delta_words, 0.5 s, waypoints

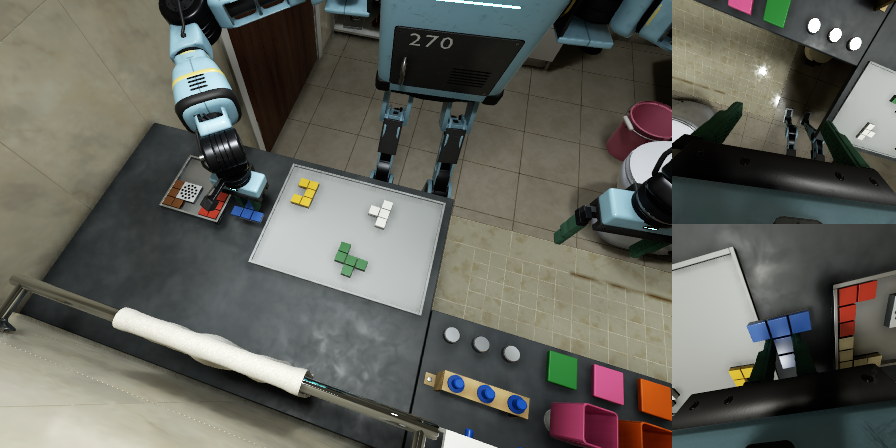R -226 741 422, 0 100 1, -95 0 31, 24. L 423 551 231, 0 100 0, -98 0 21, 110. Base. Camera 803, -2 90 44, 100 2 0

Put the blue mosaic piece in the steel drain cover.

R left 74 down 2 away 51 ccw 50 close 12 L right 0 B501500500
